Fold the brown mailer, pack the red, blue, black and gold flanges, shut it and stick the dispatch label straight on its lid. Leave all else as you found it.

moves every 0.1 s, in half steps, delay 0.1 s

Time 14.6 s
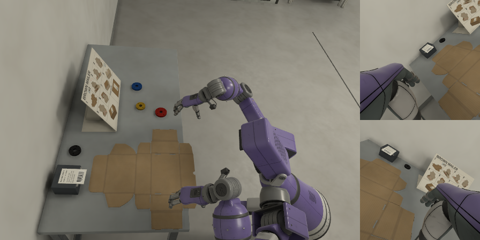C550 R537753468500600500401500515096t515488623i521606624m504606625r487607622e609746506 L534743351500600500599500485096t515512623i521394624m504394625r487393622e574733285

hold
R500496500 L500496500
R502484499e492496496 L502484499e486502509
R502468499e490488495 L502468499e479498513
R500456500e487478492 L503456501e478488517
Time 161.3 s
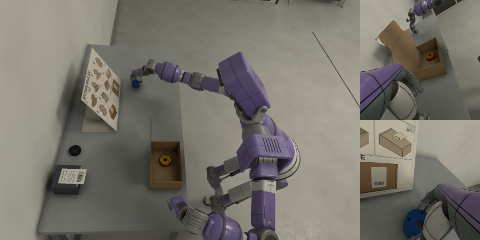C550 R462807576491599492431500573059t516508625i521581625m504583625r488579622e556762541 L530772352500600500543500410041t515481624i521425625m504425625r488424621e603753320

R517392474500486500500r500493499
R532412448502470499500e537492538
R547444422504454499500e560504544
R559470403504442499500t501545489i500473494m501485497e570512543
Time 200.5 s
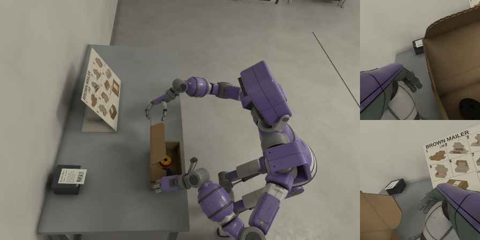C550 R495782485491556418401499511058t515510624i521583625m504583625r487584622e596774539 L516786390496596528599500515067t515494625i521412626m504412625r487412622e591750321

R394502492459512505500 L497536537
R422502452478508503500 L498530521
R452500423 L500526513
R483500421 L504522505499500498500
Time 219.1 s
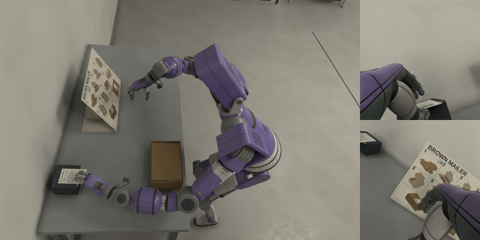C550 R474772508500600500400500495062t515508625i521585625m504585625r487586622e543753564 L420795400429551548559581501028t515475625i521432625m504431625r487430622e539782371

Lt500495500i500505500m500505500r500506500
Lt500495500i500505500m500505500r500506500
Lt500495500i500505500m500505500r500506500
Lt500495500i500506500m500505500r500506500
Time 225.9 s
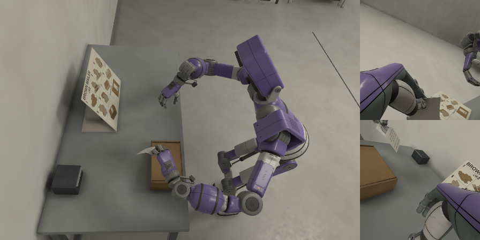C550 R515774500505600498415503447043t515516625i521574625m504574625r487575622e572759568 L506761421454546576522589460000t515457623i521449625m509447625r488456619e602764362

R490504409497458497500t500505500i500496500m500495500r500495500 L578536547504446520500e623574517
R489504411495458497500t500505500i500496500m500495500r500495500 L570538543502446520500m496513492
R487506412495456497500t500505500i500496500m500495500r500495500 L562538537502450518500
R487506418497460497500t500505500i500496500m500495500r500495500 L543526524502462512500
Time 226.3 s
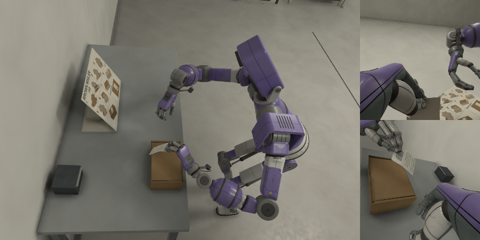C550 R514775483508600499434504425033t515521625i521569625m504568625r487569622e563760554 L519767429429538559523592468000t515457623i521449625m509447625r488456619e627780366

R490504428497466497500t500506500i500496501m500495500r500495500 L523514512502482506500t510465479i498526485m498514492
R494504449497476499500t500506500i500496501m500495500r500495500 L505504503501496502500
R497502476t500506500i500495500m500495500r500495500
R498500494t500505500i500493500m500495500r500495500
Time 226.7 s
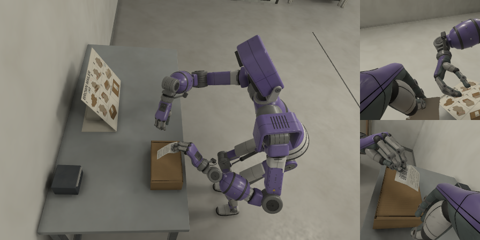C550 R511776466511599499458504409019t515529625i521564626m504561626r487562622e557758540 L526772433415532542522594474000t515457623i520449625m501448625r488456619e638791378

Rt500506500i500493500m500494500r500495500 Lm504511493
Rt500506500i500493500m500494500r500495500
Rt500506499i500492499m500494499r500495500
Rt500506499r500495500 L500502500504500501500t508465479m498513492
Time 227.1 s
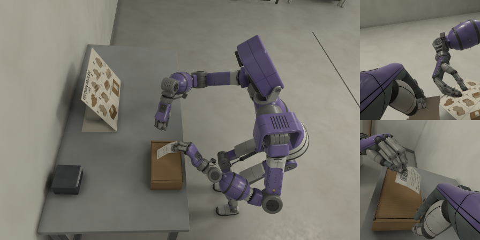C550 R511776465511599499459503409005t515536625i521556626m504554626r487556622e557758540 L526772433415531542522594474000t516457623i520449625m507448625r488456619e638791378

Rt500505500m500498500 L497512499532496507500e516544569
Ri500499500 L494524495562492516500e522574634
Rt500503499i500497499m500499500 L492532496564490517500e516566642
Rt501516494i499490496m500495498 L496536499535494510500
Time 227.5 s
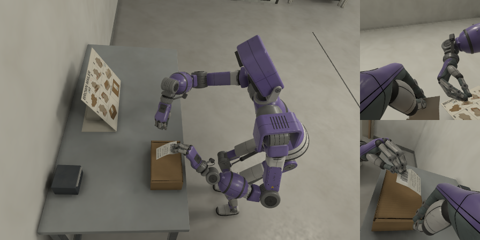C550 R511776465511599499459503409000t515540625i521552626m504551625r487551622e557758540 L525773432413517546517599496000t515457623i520449625m506448625r488456619e641799391

R500502485t502521491i499487494m500494497 L497542499
R498508454t502514494i499491496m500497498 L499540498502500499500
R495512426t501503499i499497499m501500500 L502536499500500494500
R493514406t501500499i499498499 L504530501501500485500
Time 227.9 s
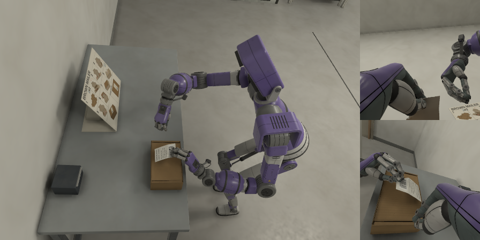C550 R511776461511599499459503409000t515544623i523550625m503549624r487551622e556758537 L524781432411506545512598512000t515457623i520449625m505448625r488456619e641803403

R493516397t500501499 L506522500501500477500
R494520401t500502499 L509516501500500468500
R494528416501502502500e498490434 L509514501501500464500
R496542442 L506512500502500468500t510465480
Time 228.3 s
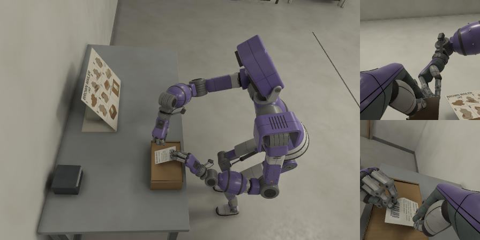C550 R509780440512599499459504409000t515541624i522551625m505549625r487551622e554756519 L526787432413519545528595513000t515457623i520449625m505448625r488456619e645802400

R499550469 L503510501502500472500
R499546490 L498506501500500475500
R500538500 L498502501502500480500
R502532499 L500500500501500489500
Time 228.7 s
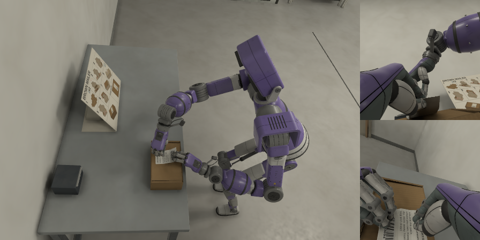C550 R509789432511599499459504409000t515541624i522551625m505549625r487551622e555758513 L526790432419537545548587514000t515457623i520449625m505448625r488456619e648799395

R503528501
R503522501
R503520501 Lt506479491i499516493m500508496
R501520504t501508497i499495498 Lt501498500i500502500m500501500
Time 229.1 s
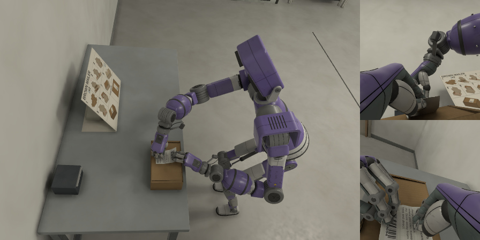C550 R509794432510599499459503409000t515541624i522551625m505548624r488550621e556760513 L526790432421541546552584514000t515457624i520449625m505448625r488456619e647799393

R501520504t503524489i498486494m500496498 L499498498t500501500i500499500m500499500r500499500
Rt506537479i497478489m500492496 Lt500501499i499499499m500498499r500498500
Rt506538477i496478488m500491495 Lt500501499i499498499m500498499r500497500
Rt506533479i494480489 Lt500501499i500497500m500497500r500497500
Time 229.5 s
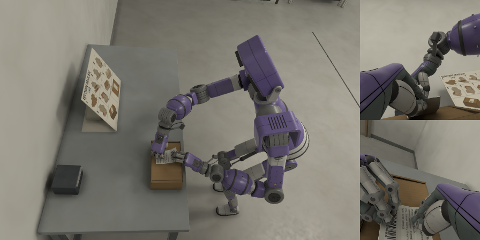C550 R509794431509600498459502409000t515547622i524547624m504547623r488549621e556760513 L527790432421541546552584514000t515460624i521448625m506446625r488455619e647799393

Rt507530481 Lt500508500i500491500m500492501r500491501
Ri497479488 Lt500513500i500489500m499490501r499487502
Rt505530480i496479488 Lt500513500m499493500r500489502
Lt500509500i501496500m499497500r499489502
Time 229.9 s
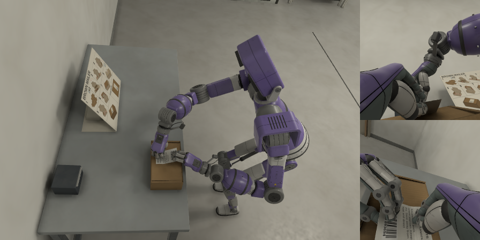C550 R509794432509600499459503409000t515550621i522548625m507548623r488550621e556760513 L527789432421541546552584514013t515467624i520440625m505439625r488446620e647799393

Rt504525485i497483491m498492497 Lt501505500m499499500r500493501
Rt502517490i498488494m497495499 L500500500
Rt501509494i499493497m497498500 Lt502500500
Rt502501498i502498500m498501502 Lt502499501
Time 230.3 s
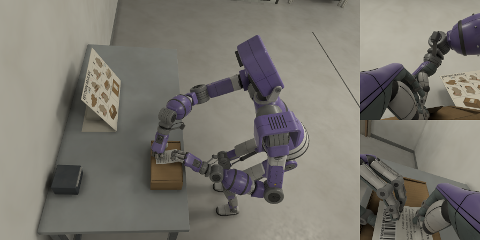C550 R509794431509600499459503409000t513549621i520547624m504548623r488549621e556761513 L526789432421541546552584514026t514476624i521436625m504436625r488435621e647799393

Rt502494501i504503502m499504504 Lt502498501
Rt500494501i502504502 Lt502497501
Ri502505502m499505504 Lt502497500
Lt502497500
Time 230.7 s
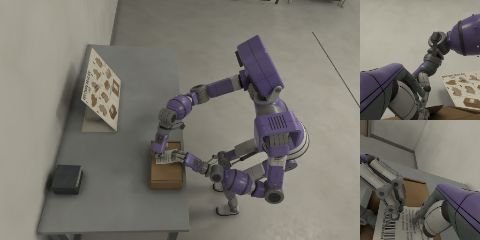C550 R509794431509600498459502409000t513547620i522547625m503547623r488549621e556761513 L527789432421541546552584514023t515474625i521436625m504435625r488435621e647798393

Rt499495500m498506504
L495502504t501498500
Rt498495500i502505501
Rt498495501
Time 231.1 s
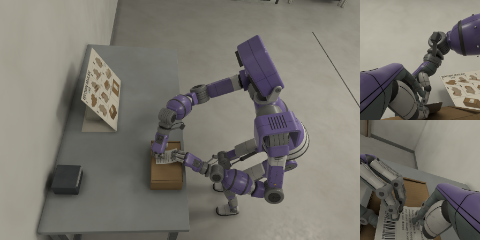C550 R509794431509600498459502409000t513546619i523547625m503546623r488549621e556761513 L526789432421541546552584514020t515471624i521436625m504435625r488435621e647799393

Rm498507505
Ri502506502 Lt501501500
Rm497508505 Lt499501500
Rt498495501 L502500499
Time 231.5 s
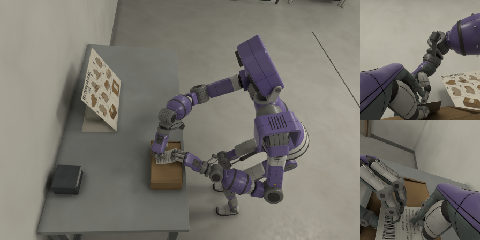C550 R509794431509600498459502409000t513545619i523547625m503546623r488549620e556761513 L526789433421541546552584514020t516470624i521436625m504435625r488435621e647799393

L510500499
L516502499
L521502502
L526500502
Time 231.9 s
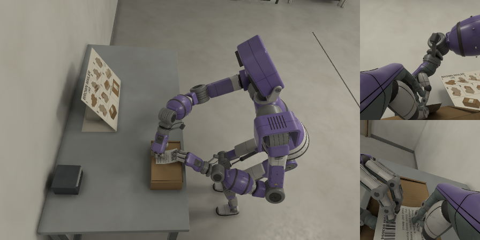C550 R509794431510600498459502409000t513544619i524548625m503546623r488549621e556761513 L528789433421541546552584514020t515471624i521436625m504435625r488435621e649798393

L534500502
Rt498496500 L540496487
Rm497508505 L547488464
L539480433501500497500
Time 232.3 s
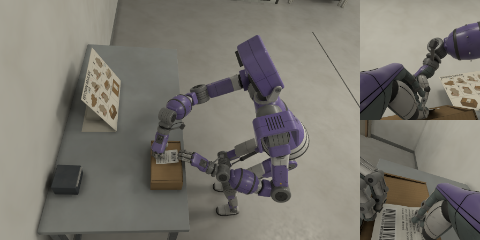C550 R509794431510600498459502409000t513543619i524549625m503546623r488549621e556761513 L536789432421541545552584514020t515471624i521436625m504435625r488435621e657796394

L524474404501500496500
R499510504i500502501 L507472389500500494500
R502490506 L495470384501500491500
R516480505i499500500 L491468385501500491500
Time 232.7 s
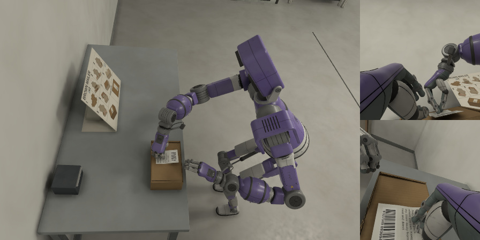C550 R510794432510600499459503409000t513541619i524550626m502547624r488550621e556760513 L542784414422543546554583514020t515471624i521436625m504435625r488435621e664784380

R541480504t501514496i498491497m499500500 L490470396500498494500
R549496503t505529487i496482491m500492495 L490474411500498494500
R536518501t506534482i496479488m501490493 L491478427500498494500
R515530501t505524487i498485491m500492495 L493486452
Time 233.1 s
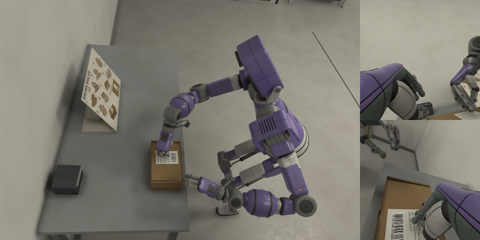C550 R516791433510599499458503409000t512549617i522545624m501552627r487551622e556762517 L540778392425547546559579515020t515471624i521436625m504435625r488435621e663767365

R506528500499500498500t504514493i501491496m500493497 L497494478
R503522501t503505498i502496498m500496499 L498498494500500500500
Rt502498501i504500501m500499501
R504512501t501490503i505505502m499501502
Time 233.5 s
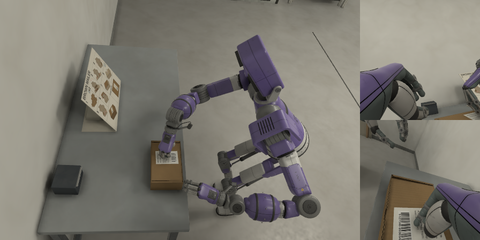C550 R518794432510600498458502409000t511553616i518544623m501552625r487551622e558765518 L540776386426549546560578515020t515471624i521436625m504435625r488435621e662762361

R508492504t499488504i502506503m499502503
R524480503
R545478502t499492503e500500519
R549496503t501504499i499498499m500498499
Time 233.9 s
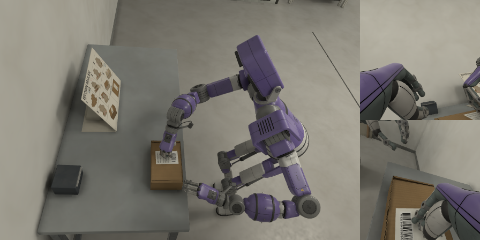C550 R520792433511599499458503409000t511544619i524549625m500554628r487551622e557765518 L540776386426549546560578515020t515471624i521436625m504435625r488435621e662762361

R535518504t504521491i498487495m501494496
R515532501t507534482i497480489m501490493 L500502500
R506530498t506529483i495484491m500491494
R502520499t503513493i498492495m500495497
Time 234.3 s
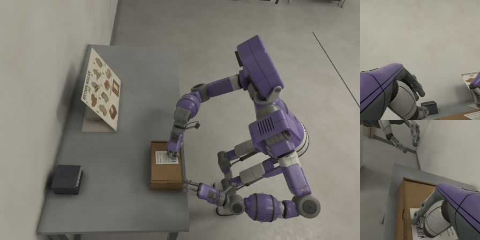C550 R528793433511599499458503409000t513552616i524543623m501552626r487551622e559767522 L540776386426549546560578515020t515471624i521436625m504435625r488435621e662762361

R503516501t503502500i501496498m499499501
R492514501t502495504i504500499m499501502
R472512498t501487508i504505501m498503503
R449510499t498482510i502509503m498506505
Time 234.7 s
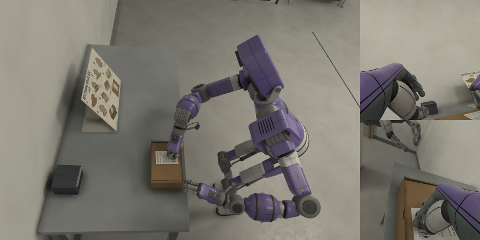C550 R527795433510599498459503409000t513560614i522540621m502548623r488549621e559768521 L540776386426549546560578515020t515471624i521436625m504435625r488435621e662763361

R435508500i502509503
R429508500
R430508499t497486505
R443498499
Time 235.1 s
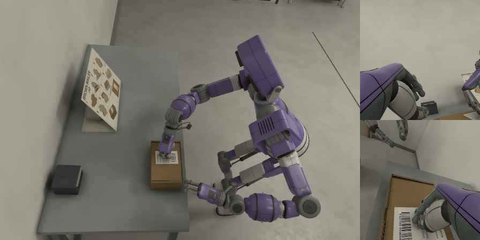C550 R516794432511599499459503409000t514556619i523547622m503545623r488548620e557763516 L540776386426549546560578515020t515471624i521436625m504435625r488435621e662763361

R465480501i502503502
R488456510t496485505m498509504r500503501
R512428524t497480505i502510502m498512502r500505500
R527426550t498478503i502516501m499515501r500510500
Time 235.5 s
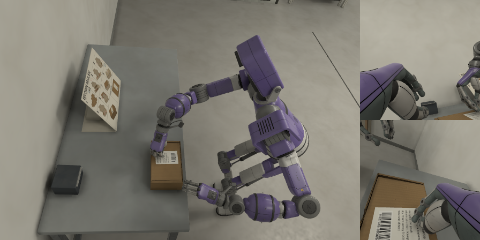C550 R508790433511599499458504409000t512548621i525549624m501552627r487551622e555758513 L539776386426549546560578515020t515471624i521436625m504435625r488435621e662763361

R533442578t500482502i499518501m499514501r500512500
R535460598t501489500i498512500m499512501r500508500e505504595
R536468606t502496500m499507500r500505500
R535474604i498501500r500505500
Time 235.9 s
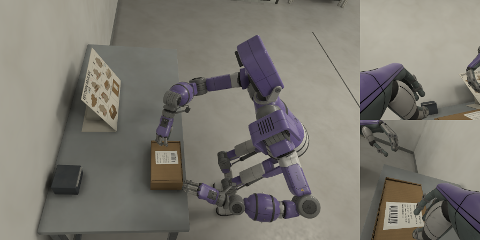C550 R515777447510599498458503409028t511526625i525567625m500569629r487563622e555758528 L540776386426549546560578515020t515471624i521436625m504435625r488435621e662763361

R532478595t502500500
R528482581t502501500i498499500
R523486566i499499500m500499499
R514490544
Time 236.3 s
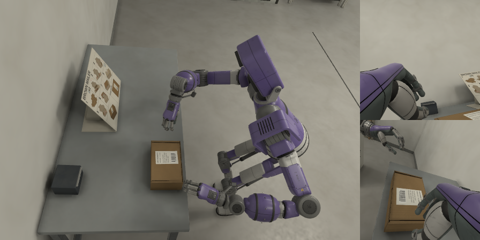C550 R522772467510599498458503409031t513525624i523568625m499574628r487567622e559759546 L540776386426549546560578515020t515471624i521436625m504435625r488435621e662763361

R506496519m500499500
Rt501500500i499500500
hold
hold
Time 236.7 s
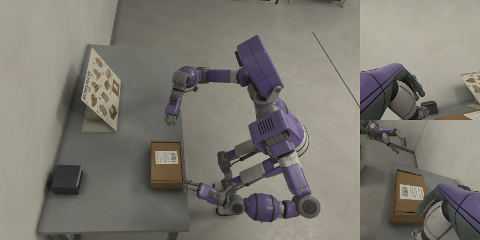C550 R523771473511599499458503409030t514526624i522568625m499573628r487567622e561759551 L540776386426549546560578515020t515471624i521436625m504435625r488435621e662763361

hold
hold
L502500499
hold
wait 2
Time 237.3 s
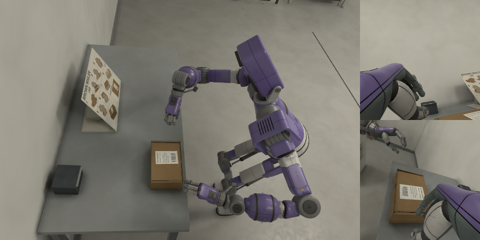C550 R523771473511599499458503409030t514526624i521568625m499573628r487567622e561759551 L540776386426549546560578515020t515471624i521436625m504435625r488435621e662762361

hold
hold
hold
hold
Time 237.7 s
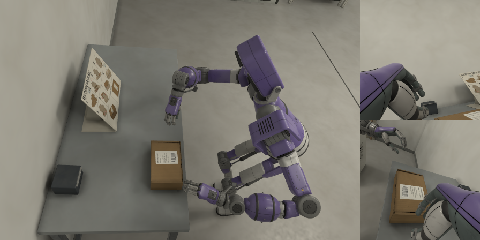C550 R523771473511599499458503409030t514526624i521568625m499573628r487567622e561759551 L540776386426549546560578515020t515471624i521436625m504435625r488435621e662762361

hold
hold
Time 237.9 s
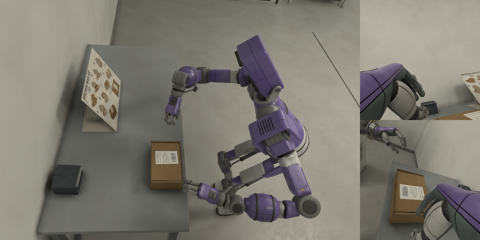C550 R523771473511599499458503409030t514526624i521568625m499573628r487567622e561759551 L540776386426549546560578515020t515471624i521436625m504435625r488435621e662762361

Rt501501500
done
